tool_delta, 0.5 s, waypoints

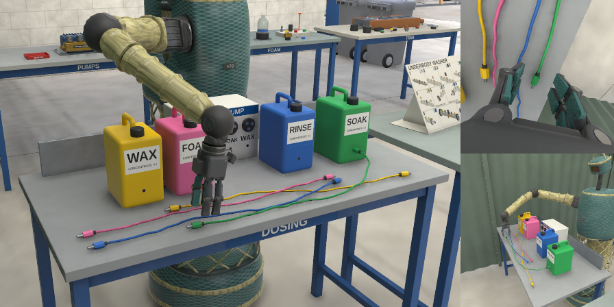R -59 653 1337, -13 99 -6, 45 1 -89, 56. Base. Camera 719, 0 35 94, 100 -1 0

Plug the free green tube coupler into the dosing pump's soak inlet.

R506501525500500502465 B500500500
